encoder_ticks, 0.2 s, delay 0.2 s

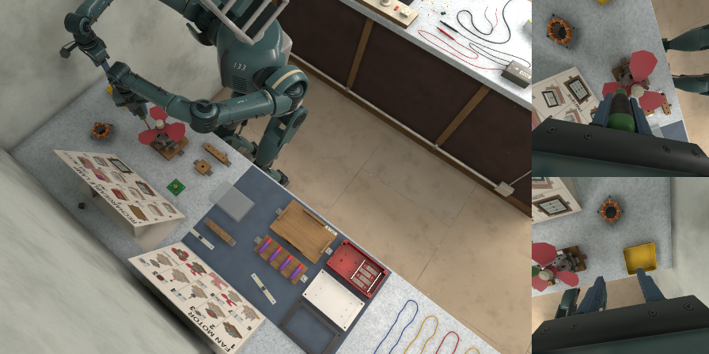R joints 131 53 -119 90 -66 95 22, 472 -323 294, 1 0 -100, 18 -98 0, 56. L joints 106 -8 -90 61 105 -96 -49, 464 -106 251, 0 0 -100, -88 48 0, 29. Torso joints 366. Base. Camera 599 780 1422, -25 -31 -92, -77 64 0
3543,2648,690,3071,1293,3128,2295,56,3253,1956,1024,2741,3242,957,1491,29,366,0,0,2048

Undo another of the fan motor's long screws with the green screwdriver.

3543,2648,689,3072,1292,3127,2295,56,3226,1960,1065,2752,3199,933,863,1,367,0,0,2048
